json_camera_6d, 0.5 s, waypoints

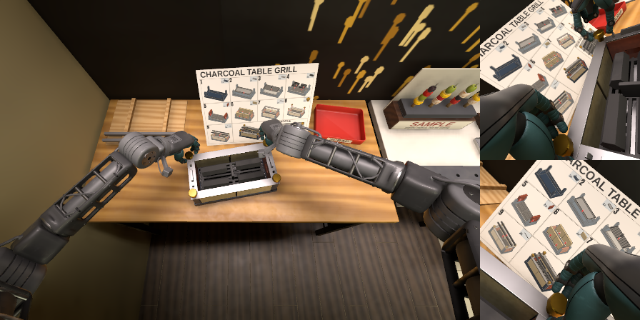R 96 -63 788, 0 38 92, -26 -89 37, 32, tips 15 23 124, 24 70 126, 6 70 126, -10 41 66. L -176 -17 767, 2 39 92, -60 74 -31, 32, tips 15 -24 124, 24 -70 125, 6 -71 126, -10 -40 65. Base. Head 1 66. Camera 824, 0 -40 -91
{"right": {"position": [0.096, -0.063, 0.788], "rotation": [-0.966, 0.239, -0.095, -0.257, -0.892, 0.371], "gripper": 0.032, "thumb": [0.015, 0.023, 0.124], "index": [0.024, 0.070, 0.126], "middle": [0.006, 0.070, 0.126], "ring": [-0.010, 0.041, 0.066]}, "left": {"position": [-0.176, -0.017, 0.767], "rotation": [0.800, 0.546, -0.250, -0.600, 0.739, -0.305], "gripper": 0.032, "thumb": [0.015, -0.024, 0.124], "index": [0.024, -0.070, 0.125], "middle": [0.006, -0.071, 0.126], "ring": [-0.010, -0.040, 0.065]}, "base": [0.000, 0.000, 0.000], "head": [0.011, 1.154]}

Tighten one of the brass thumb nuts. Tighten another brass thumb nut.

{"right": {"position": [0.096, -0.065, 0.788], "rotation": [-0.634, 0.708, -0.310, -0.773, -0.588, 0.238], "gripper": 0.032, "thumb": [0.014, 0.023, 0.124], "index": [0.024, 0.070, 0.126], "middle": [0.006, 0.071, 0.126], "ring": [-0.010, 0.041, 0.065]}, "left": {"position": [-0.177, -0.017, 0.767], "rotation": [0.999, 0.043, -0.019, -0.047, 0.924, -0.379], "gripper": 0.031, "thumb": [0.015, -0.024, 0.124], "index": [0.023, -0.070, 0.125], "middle": [0.006, -0.070, 0.126], "ring": [-0.010, -0.041, 0.065]}, "base": [0.000, 0.000, 0.000], "head": [0.013, 1.154]}
